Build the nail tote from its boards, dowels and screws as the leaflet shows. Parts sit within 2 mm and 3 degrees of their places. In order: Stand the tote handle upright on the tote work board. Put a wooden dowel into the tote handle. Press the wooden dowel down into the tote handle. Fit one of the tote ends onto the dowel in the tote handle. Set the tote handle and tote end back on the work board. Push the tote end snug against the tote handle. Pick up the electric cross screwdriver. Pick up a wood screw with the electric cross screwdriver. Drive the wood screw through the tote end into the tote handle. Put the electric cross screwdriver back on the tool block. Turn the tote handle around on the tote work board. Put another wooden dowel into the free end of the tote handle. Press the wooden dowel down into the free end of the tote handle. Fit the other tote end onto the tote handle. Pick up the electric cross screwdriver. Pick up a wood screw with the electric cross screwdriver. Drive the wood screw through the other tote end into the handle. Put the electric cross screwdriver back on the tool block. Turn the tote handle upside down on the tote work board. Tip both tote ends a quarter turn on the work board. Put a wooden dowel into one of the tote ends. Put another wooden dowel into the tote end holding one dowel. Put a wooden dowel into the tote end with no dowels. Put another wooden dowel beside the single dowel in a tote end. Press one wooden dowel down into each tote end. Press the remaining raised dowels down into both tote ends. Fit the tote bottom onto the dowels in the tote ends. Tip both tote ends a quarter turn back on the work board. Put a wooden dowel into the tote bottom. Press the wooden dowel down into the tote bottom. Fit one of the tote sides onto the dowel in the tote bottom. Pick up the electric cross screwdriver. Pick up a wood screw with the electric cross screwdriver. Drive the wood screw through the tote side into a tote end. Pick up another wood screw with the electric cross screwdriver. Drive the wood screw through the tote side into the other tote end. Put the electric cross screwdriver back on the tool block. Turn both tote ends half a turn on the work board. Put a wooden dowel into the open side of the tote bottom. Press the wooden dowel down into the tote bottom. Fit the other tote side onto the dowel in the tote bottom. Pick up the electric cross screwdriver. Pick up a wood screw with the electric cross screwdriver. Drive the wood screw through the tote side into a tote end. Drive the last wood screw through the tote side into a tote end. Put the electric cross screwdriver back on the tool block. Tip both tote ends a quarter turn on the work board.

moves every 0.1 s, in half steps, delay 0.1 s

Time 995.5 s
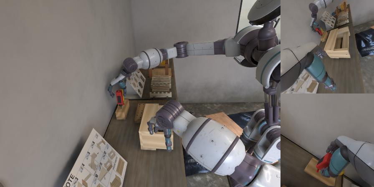C529 R445664552500600500400500507070t522513653i530603654m505604654e574606604 L512653413500600500544500410115t521510653i530375654m506375655e603627318

R501498498t500499500
R501488498t500496500i500504500m500504500
R500474500t500495500i500505500m500505500
R499454502
R500442500
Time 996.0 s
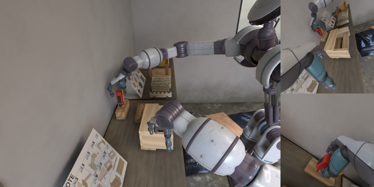C529 R445662552500600500400500507076t522510653i530607655m505607654e574605604 L512653413500600500544500410115t521510653i530375654m506375655e603627318

R501434498
R501438498e496468502
R500452500
R499470502
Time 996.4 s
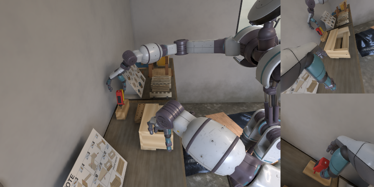C529 R445650552500600500400500507080t521508653i530608655m505608654e574600605 L512653413500600500544500410115t521510653i530375654m506375655e603627318

R500488500
hold
hold
hold
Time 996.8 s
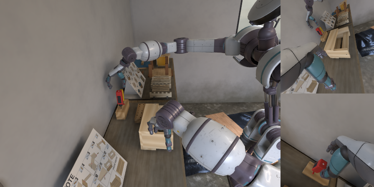C529 R445646552500600500400500507080t521508653i530608655m505608654e573598605 L512653413500600500544500410115t521510653i530375654m506375655e603627318

hold
Li498499500m500511500
Lt500502500i495498499m500537489
Lt500503500i493497499m501561464
Lt500503499i494497498m502557448
Li496498499m501533455
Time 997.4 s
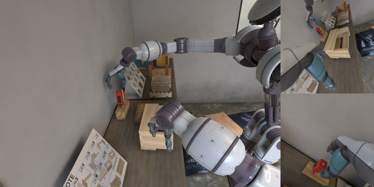C529 R445646552500600500400500507080t521508653i530608655m505608654e573598605 L512653413500600500544500410099t521512652i525373654m507413643e603627318

Lm500511474
Lm501503491
Lt500501500m501500494
hold
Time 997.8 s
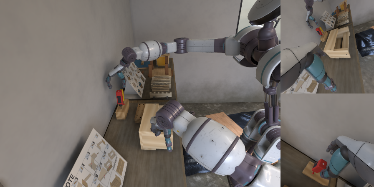C529 R445646552500600500400500507080t521508653i530608655m505608654e573598605 L512653413500600500544500410084t521513652i521370653m508445597e603627318

hold
Rt500498500i499502500m501496499
Rt500492501i497509501m501476491
Rt500485500i494515500m501456471
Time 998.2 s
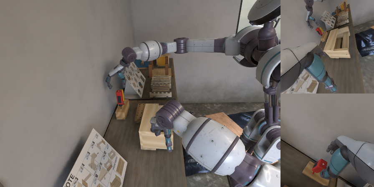C529 R445646552500600500400500507080t521508653i530609655m505608654e573598605 L512653413500600500544500410085t521514652i521371653m509445594e603627318

Rt500482499i493516498m502454451
Rt500486498i494512497m503470450
Ri497506498
hold
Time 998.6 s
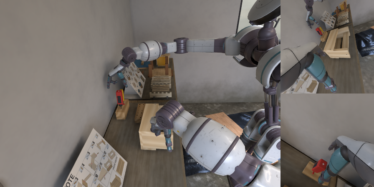C529 R445646552500600500400500507083t521489653i523627654m508557607e573598605 L512653413500600500544500410085t521514652i521371653m509445594e603627318

Rm500500496
hold
Rm500500499
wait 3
R511500499497500500500t500507502i500498501 L497508507504492498500t500494501i500508502
R524500499494500501500t500510502i500495502 L489518517508484496500t500490501i500512502
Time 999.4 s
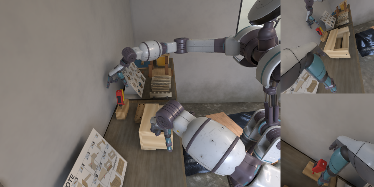C529 R445646552500600500400500507085t521486652i522629653m508554593e573598605 L512653413500600500544500410085t521514652i521371653m509445594e603627318

R545502498489500501500t500513501i500492502 L483532530513472493500t500488501i500514501
R561502495486502502500t500512500i500491501 L479538539518464491500t500489500i500512500
R573504495485502503500t500509499i500490500e559510555 L480540541519464489500t500489500i500510500
R577504493482502503500t500509500i500490500e563508556 L482536535518470491500t500489500i500510500
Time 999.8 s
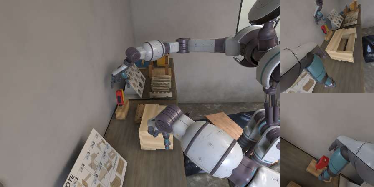C529 R453646551499600494400499507067t522500654i522621655m508554593e580600611 L509658419504600509559505419065t522501653i522386655m509445594e603632320

R579502494482500503500t500509500i500490500 L486530524515476494500t500489500i500511500
R580502493480500502500t500511500i500490500 L489528520514478496500t500489500i500505500
R579506494480500502500t500510500i500489500 L490536515515476494500t500496500i500505500
R579514494480502502500t500503500i500491500 L492546517519474492500t500496500i500503500
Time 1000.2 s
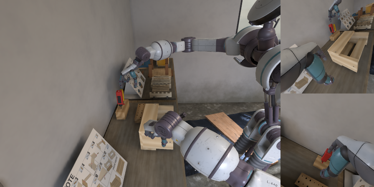C529 R468647549495598483400497508050t522511653i522608655m508554593e593602621 L506665425507598521573509432045t522488653i522398655m509445594e604638323

R576528495479502504500t500502500i500496500 L489558517523470490500t500497500
R575548493478500502500t500499500e575518537 L488564518526466487500t500491500i501509500m500501498
R571568495475500503500t500510499i500491499m500500498e576522533 L488570521528464487500t499500500i500501500m500500499
R569580494473500504500t499500500i500499500m500501500e576524530 L487570523531464487500t500497500i500503500
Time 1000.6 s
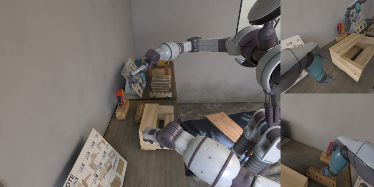C529 R484652547492595470401495510041t522516653i522600655m508554593e608606630 L504675429509593537586512450038t522483653i522402655m509445593e610646325

R571592495473502504500t500503500i500496500m500500501 L488574521534466486500t500502500i499496500
R571594495473502504500t500497500i500503500m500500501 L488572524535468485500
R569590497473502504500 L490560525530474488500
R571592495473502504500 L495546529523480490500
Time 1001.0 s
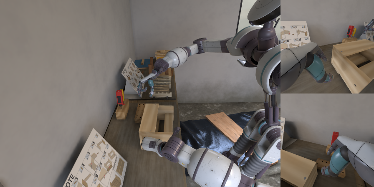C529 R497669545489588454401494512036t521519653i522596655m508554593e623611635 L502689434507581559596511474037t521482653i521402655m509445593e618658331

R569592494475502506500 L497526526514488496500
R567588493475502506500 L500512523507494498500
R556574488478500505500 L500504513
R542558483483500502500
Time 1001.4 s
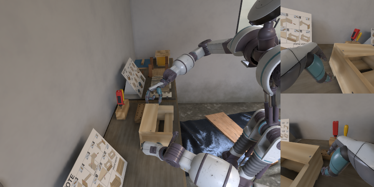C529 R511686543485579440401492514038t521518653i522598654m508554593e636618637 L501695439504573568598508485038t522482653i521402655m509445593e621666336

R521534481490500502500
R508518481494502501500
hold
hold
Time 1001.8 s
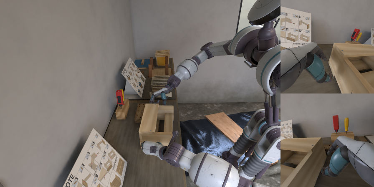C529 R516694540484573434402491515038t521518653i522598654m508554593e640624636 L501695440504573568599508485038t522482653i521402655m509445593e621666337

hold
R500500500
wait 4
R500500497
hold
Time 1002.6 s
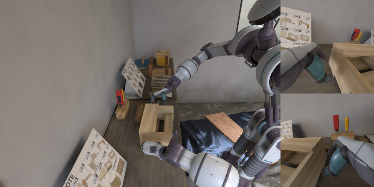C529 R516694539483573433402492515038t521518653i522598654m508554593e640624636 L501695440504573568599508485038t522482653i521402655m509445593e621666337

hold
hold
R501500493 L502500510
R501500486 L505500519
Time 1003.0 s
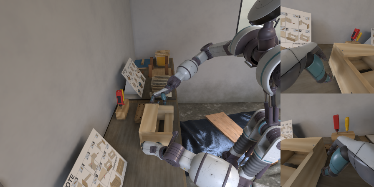C529 R516694539483573433402492515038t521518653i522598654m508554593e640625636 L501695440504573568599508485038t522482653i521402655m509445593e621666337

R502500476e492512494 L506500531
R502500476e492514494 L505500535
R499500479e495512493 L505500529500502500500
R500502487e497510495 L503500518
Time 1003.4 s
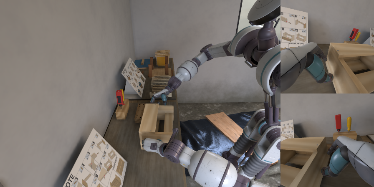C529 R517694534484573433402492515038t521518653i522598654m508554593e639627635 L502696446504573568598508485038t522482653i521402655m509445593e620669340

R498496493e497504497
Re498502499
hold
R500498500
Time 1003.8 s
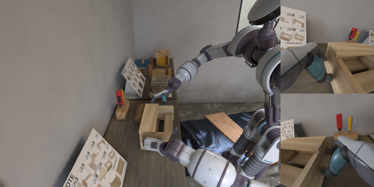C529 R516694533484573433402492515038t521518653i522598654m508554593e638628634 L502696448505573568598508484038t522482653i521402655m509445593e620670341

hold
hold
hold
R499498502
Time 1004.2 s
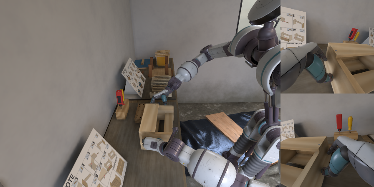C529 R516694533483573433402492515038t521518653i522598654m508554593e638628634 L502695447505573568598508484038t522482653i521402655m509445593e620670341

L499500502
hold
hold
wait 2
R499500494 L502498504
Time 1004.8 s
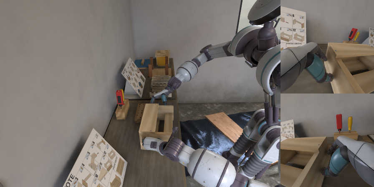C529 R516694533484573433402492515038t521518653i522598654m508554593e638628634 L502695448505573568598508484038t522482653i521402655m509445593e619670341

R499500489 L502498510
R497500485 L503500515
R498500480500500500500i500501500 L502502517
R498502478 L504502521
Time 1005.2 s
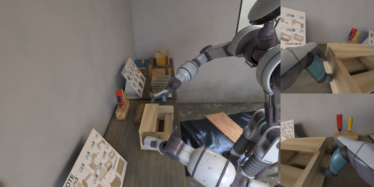C529 R516694532483573434402492516038t520517653i521597654m508554593e638629634 L502695449505573568598508484038t520483653i521402655m509445593e619670342

R497502472t502501501 L506502525i501500500
R496502466t503501501 L506502531
R496502463t505501501i501502501 L506502533t504500500
L506502533
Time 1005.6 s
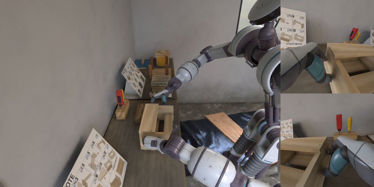C529 R516694532482574435402492518038t518517653i521597654m508554593e638630633 L502695449503574567599508486038t518483653i521402654m509445593e619671343

Rt507501500 Lt507500501i501500501
Rt508500500 Lt508500501
Rt509500500 Lt509500501
Rt510500501i501501501 Lt510501501
